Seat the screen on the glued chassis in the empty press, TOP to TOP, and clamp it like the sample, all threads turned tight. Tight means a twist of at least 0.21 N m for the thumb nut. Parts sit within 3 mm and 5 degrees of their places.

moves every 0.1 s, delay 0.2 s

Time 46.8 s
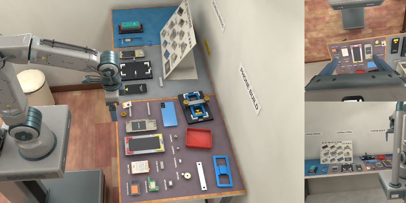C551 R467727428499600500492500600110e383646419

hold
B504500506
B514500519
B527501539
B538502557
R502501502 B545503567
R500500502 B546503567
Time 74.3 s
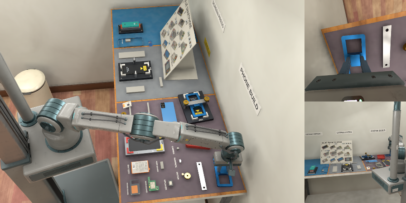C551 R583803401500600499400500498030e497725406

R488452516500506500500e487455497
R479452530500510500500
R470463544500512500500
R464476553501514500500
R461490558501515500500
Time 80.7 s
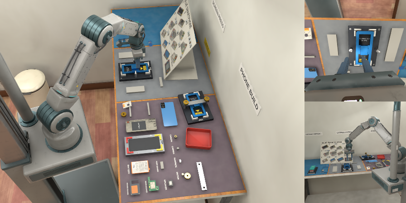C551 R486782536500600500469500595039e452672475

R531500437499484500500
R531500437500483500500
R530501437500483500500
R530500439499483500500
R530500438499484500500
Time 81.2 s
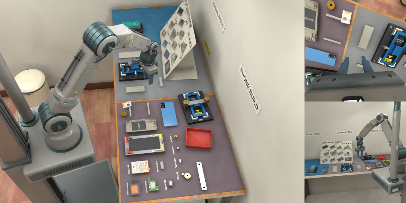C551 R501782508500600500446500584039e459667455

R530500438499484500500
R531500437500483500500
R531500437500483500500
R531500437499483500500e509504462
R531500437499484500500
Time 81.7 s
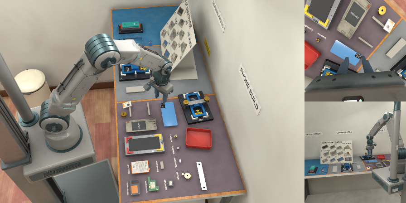C551 R516782477499600500424500565039e463666437

R531500437499484500500
R530500437500484500500
R530500438500483499500
R530500438500483499500
R530500438499483500500
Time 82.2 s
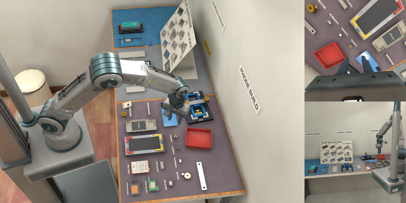C551 R532782445500600500408500540039e468670419

R530500437499483500500
R530502438500483500500
R530508438500484500500
R530517439499484500500e516534466
R528526443499484499500
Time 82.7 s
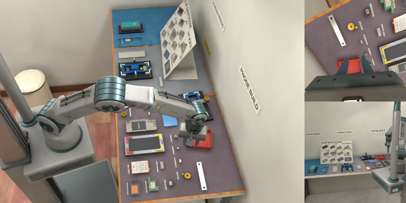C551 R548783414499600500401500512039e473680402

R523530451500486499500
R515524468500490499500
R508514484499494500500
R504505495499497499500
hold
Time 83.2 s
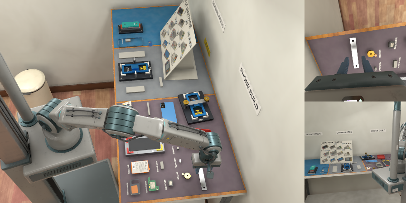C551 R559795393500600499400500490039e480696390

hold
hold
hold
R500503502
R499507503
R499515505
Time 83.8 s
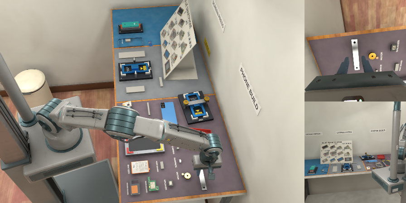C551 R559795393501600499401501490039e480696391

R499520505
R500522504
R500520501
R500514500
R500507499
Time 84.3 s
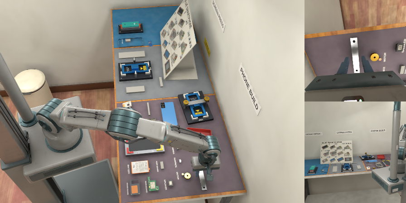C551 R559804395501600499401501490039e483700391

R500502500
hold
R500500500500500500478
hold
hold
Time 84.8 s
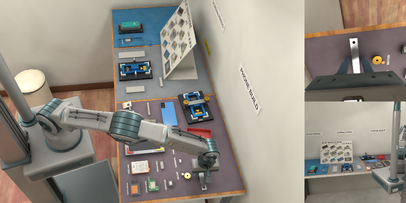C551 R559807395501600499401501490024e483701391

R500500500500500500492
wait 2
R500495500
R499487501
R498472505
R494458511
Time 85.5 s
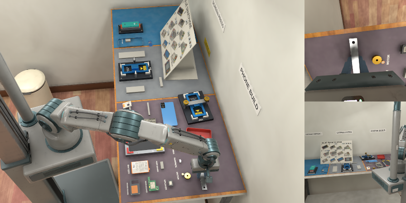C551 R558804395501600499401500490022e483700391

R487450527
R479452543
R473464558500499501500
R470479563e484469524
R469492565
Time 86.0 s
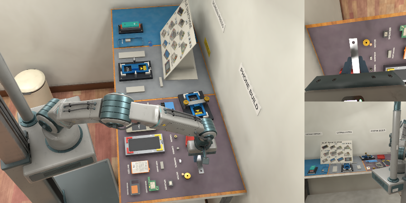C551 R549783414501600499401500489022e474682399

R469497564501500500500
R468499564
R468500564
R468500565
R469500565
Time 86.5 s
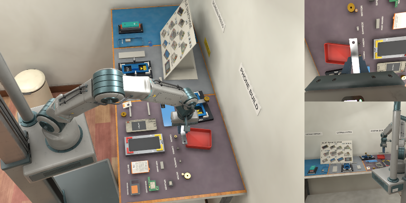C551 R532782446501600499401501489022e469672413

R469499565
R469499565
R469499565500499500500
R468500564
R468499564e499501531
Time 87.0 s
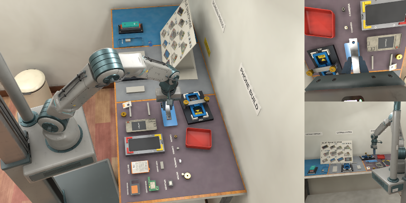C551 R518782476501600499401500489022e466668430

R468499564
R469499565
R469500565
R468499565
R468499564501499500500
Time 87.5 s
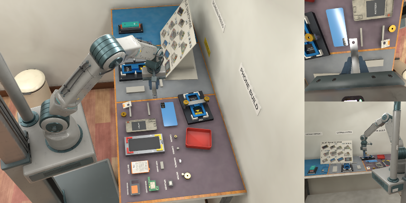C551 R500782511501600498401500488022e465669448

R468499564
R469500563
R471500559
R474502552
R480509541
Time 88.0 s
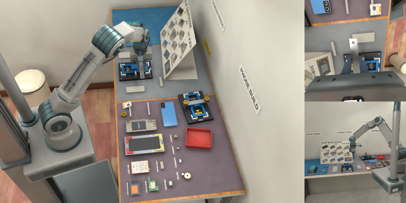C551 R485782540501600499401500488022e463676469

R485515530
R492515517
R496509508
R499503502
hold
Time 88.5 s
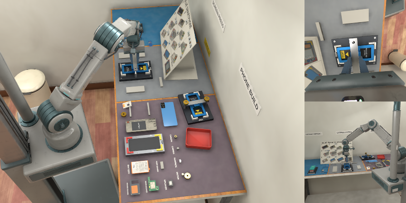C551 R478788554501600499401501488022e461683480

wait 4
R500500500
R499500500
hold
hold
hold
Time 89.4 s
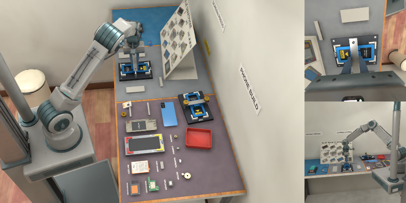C551 R478788554501600499401501487022e461683480

hold
hold
R501499499
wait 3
R500500500
R501502499
R501505499
R501507499
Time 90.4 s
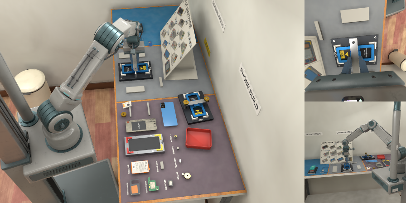C551 R478788554501600499401501487022e462683480

R500506500
R500503500
R500501500
hold
hold
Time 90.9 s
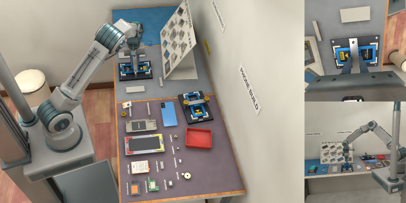C551 R478791553501600499401501487022e462685481

R500499500
R500497500
R500495500
R500495499
hold
R500498500
hold
R500499500
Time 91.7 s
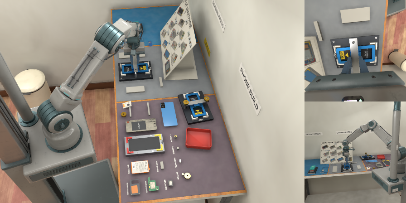C551 R478789553501600499401501487022e462684480

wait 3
R499500500
R498501501
R498503501
R499504501
R500503500
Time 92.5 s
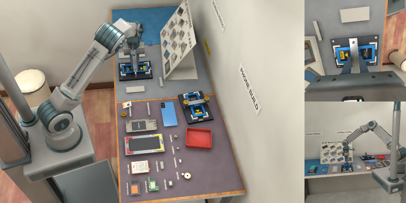C551 R478790554501600499401501487022e462684481

R500502500
hold
hold
hold
R500501499
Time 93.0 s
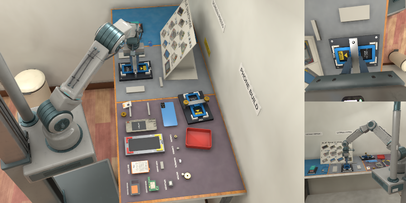C551 R478791554501600499401501487022e462685481

R500503499
R500508500e505506500
R500511500e506508502
R501510500e504506502
R500506500500500500513
hold
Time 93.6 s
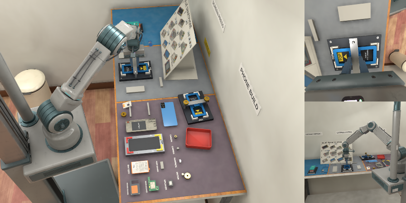C551 R478796554501600499401500488024e464687482

hold
hold
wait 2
R500496500
R500490499500500500505
R499478494500498500500
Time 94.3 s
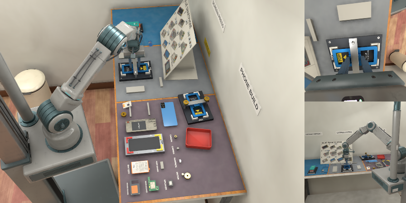C551 R478795554501600499401500488035e464687482

R498470487500494500500
R495472471500487500500
R494481456500482500500
R492491444500478500500
R491497438500477500500
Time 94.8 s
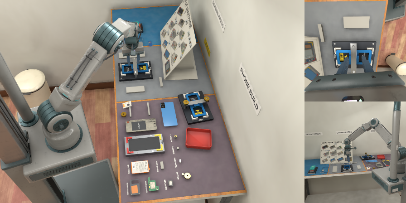C551 R476783540501600500405501468040e461676471

R490500435499476501500
R490500434499476500500
R491500435499476500500
R490502435499476500500e488482457
R490509435499476500500
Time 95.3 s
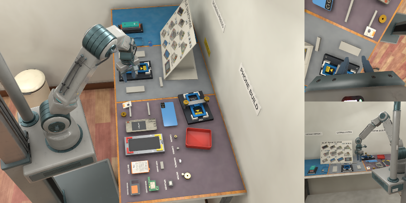C551 R472783511501600500424501435040e456663449

R491518436499477500500
R492525443499478501500
R493527452499480501500
R495521467500486500500
R497512482500492500500
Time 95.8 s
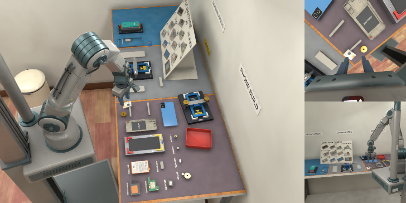C551 R468792481501600500455500411040e455660434

R499504494
hold
R501500500
R500500500
hold
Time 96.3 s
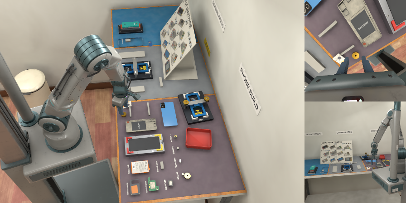C551 R467795476500600500462500408040e456660433

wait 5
R499503500
R498507500
R497514500
R498519500
R499521500
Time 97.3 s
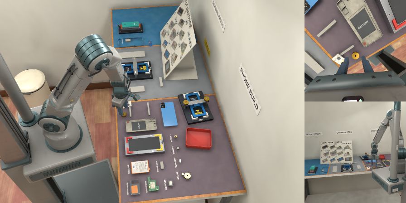C551 R466799476500600500461500408040e457661435

R500519500
R500512500500500499500
R500506500
R500502500
hold
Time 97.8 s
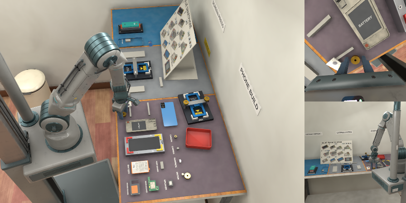C551 R466806476501600500461500408040e462665443

hold
R500499500500500500480
hold
hold
hold
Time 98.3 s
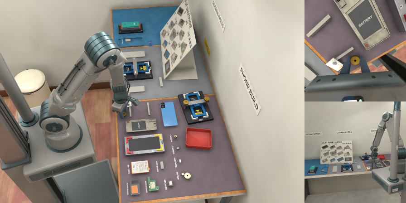C551 R466806476501600500461500408027e462665443

hold
R500500500500500500490
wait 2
R500496500
R500489500
R500476501500498500500
R500463505500494500500
R503455517500482500500
R506456531500469501500
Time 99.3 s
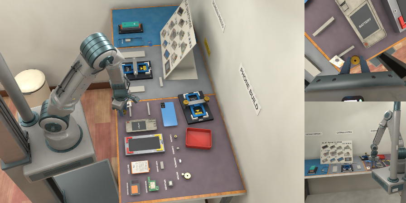C551 R466797477501600500465500406027e456661436

R511467548499457501500
R514480560500450501500
R515491567500447500500
R515497567500447500500e548542525
R514500566500447500500
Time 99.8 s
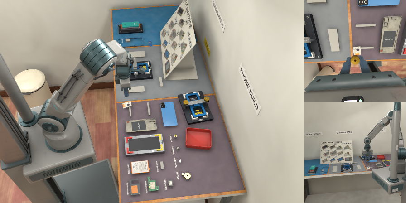C551 R472782504500600500545500411027e465667434

R514501564501448500500
R513501558501451500500
R511502552501455500500
R509507540500463499500
R506511528500473499500
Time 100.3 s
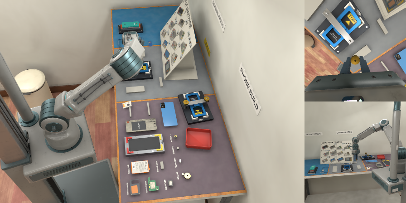C551 R477783532499600501595501468027e482689451

R504510515500484499500
R503507507501492500500
hold
hold
hold
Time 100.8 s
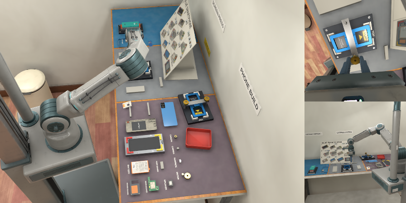C551 R479787540500600501600500496027e485696458

hold
R500500500
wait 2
R500501500
R499502501
R499505501
R499508501
R500507500
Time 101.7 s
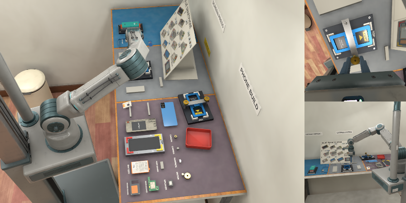C551 R479788541500600501600500496027e485697458

R500504500
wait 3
R500502500
R500503500
R500505500
R500507500500502500500
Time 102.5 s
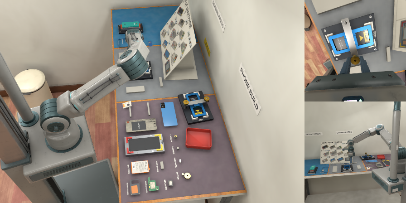C551 R479790541500600501600500496027e485698459

R500508500500516500500
R500507500500533500500e496496505
R500506499499548500500e493492506
R500501499500557500500
R499499499500561500490
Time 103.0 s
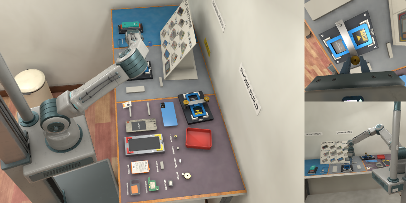C551 R479792541500600501594500466026e483696460

R499499499501561500490
R498499500501561500490
R498499500500561501500
R498499500500561501500
R498499500500561501500
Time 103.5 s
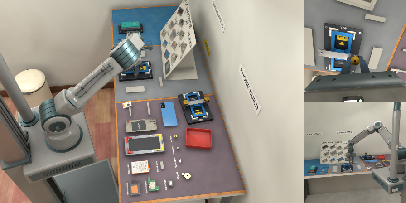C551 R480792541501600500506500400025e475687465

R498498501500561500500e484488510
R498498501500561500500
R498498502501561500500
R498499502501561500500
R498499502501561501500
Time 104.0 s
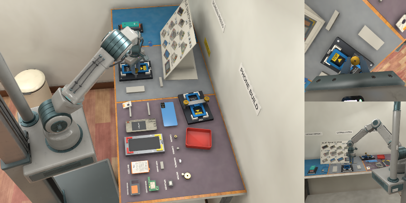C551 R480792540501600499415500447025e467681471

R498499503501561501500
R498499503501561500500
R498499503501561500500
R498499503501561500500
R499499503501561500500
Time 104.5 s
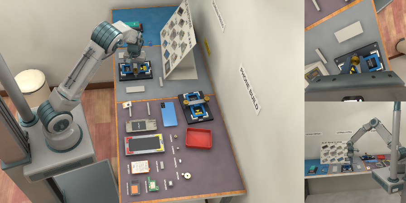C551 R479792540500600498408501540025e457677477

R499499503501561500500
R499499503501562500500e485496509
R499499503501561500500
R499499502501561500500
R499499502501561500500
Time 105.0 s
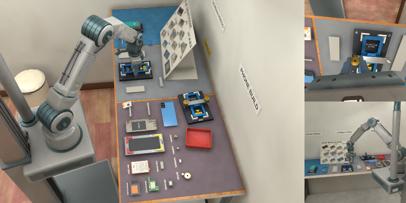C551 R479792540499600499492501600025e449675482

R499499502501561500500
R499499502501561500500
R499499502501561500500
R499500501501561500500
R499500501501561501500
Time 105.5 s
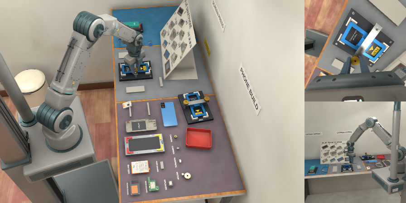C551 R479792540500600500584500555025e440674488

R498500501500561501500
R498500501500560501500
R497500501500554501500e475507517
R497500502500544501500e471510521
R497500502500526500500
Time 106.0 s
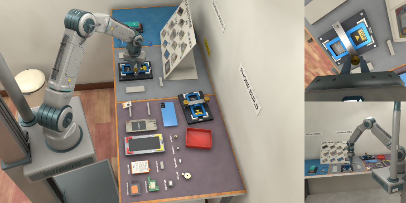C551 R480792540500600501589500453025e430676494

R497500502500510500500
hold
hold
R497500502500499501518
hold
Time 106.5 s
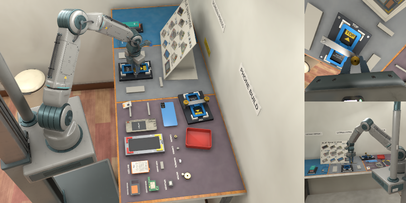C551 R480792540501600501569500427025e425678498

hold
hold
R501500498500487500500
R502501498500463500500
R502500498500445500500
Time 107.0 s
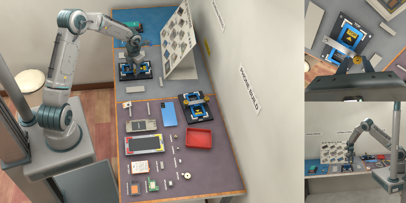C551 R479792541500600501570500429043e425678498

R503499498500438499500
R501499498500436499500
R500500499500436500500
R500500500500436500500
R500500500500437500500
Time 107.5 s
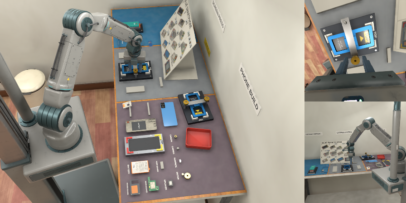C551 R480792540500600500596500530043e434675492

R499500500500437500500
R500500500500437500500
R500500500500437499500
R500500500500436499500
R499500500499436500500
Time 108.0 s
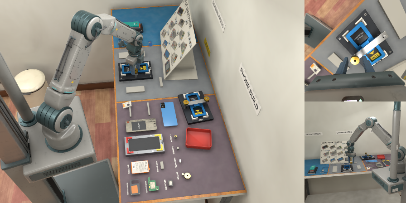C551 R480792540499600500527500596043e443674486

R500500500499437500500
R500500500500437500500
R500500499500437500500
R500500499500437500500
R500500500500436499500
